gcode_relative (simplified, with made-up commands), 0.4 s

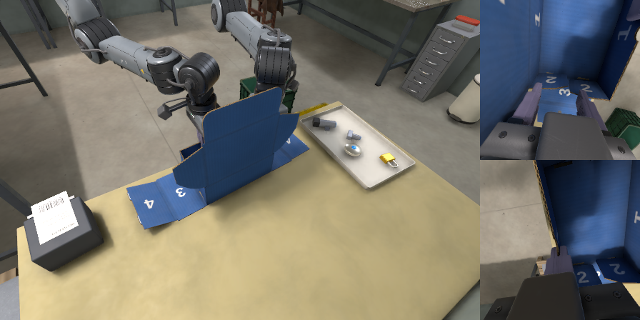R 530 -29 63, 0 0 -100, 100 2 0, 3. L 608 107 83, 3 -1 -100, -100 -1 -3, 60. Base. Camera 974 -210 555, -54 36 -76, 52 86 4

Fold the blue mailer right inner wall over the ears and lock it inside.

T1 G91 G1 X0.0 Y0.0 Z0.0 A0.0 B0.0 C0.0 S0.2
T2 G91 G1 X2.7 Y0.8 Z4.6 A0.1 B4.3 C1.9 S72.0
